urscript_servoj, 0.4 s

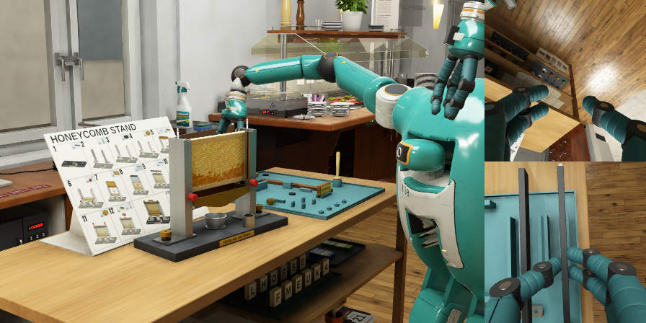R joints 87 115 -97 64 -44 74 -160, 343 -697 141, 30 19 -94, 51 -86 -1, 2, tips 0 -10 145, 12 9 146, -12 8 146. L joints 113 97 -56 109 -63 106 110, 376 324 365, 26 -10 -96, 44 90 3, 38, tips 0 28 146, 12 -27 146, -12 -27 147. Torso joints 469. Base. Camera 1136 1139 480, -41 -89 -19, -91 42 0
servoj([1.5187, 2.0021, -1.6965, 1.1160, -0.7739, 1.2878, -2.7967]) # right
rq_move(251) # right
set_thumb([0.000, -0.010, 0.145]) # right
set_index([0.012, 0.009, 0.146]) # right
set_middle([-0.012, 0.008, 0.146]) # right
servoj([1.9642, 1.6974, -0.9701, 1.8989, -1.0940, 1.8414, 1.9178]) # left
rq_move(178) # left
set_thumb([0.000, 0.028, 0.146]) # left
set_index([0.012, -0.027, 0.146]) # left
set_middle([-0.012, -0.027, 0.147]) # left
set_torso([0.469])
set_base([0.000, 0.000, 0.0000])

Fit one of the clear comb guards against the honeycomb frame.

servoj([1.5239, 2.0050, -1.6812, 1.1123, -0.7859, 1.3050, -2.7885]) # right
rq_move(255) # right
set_thumb([0.000, 0.015, 0.130]) # right
set_index([0.012, -0.011, 0.136]) # right
set_middle([-0.012, -0.011, 0.136]) # right
servoj([1.9639, 1.6983, -0.9702, 1.8990, -1.0937, 1.8411, 1.9170]) # left
set_base([0.000, 0.000, -0.0001])
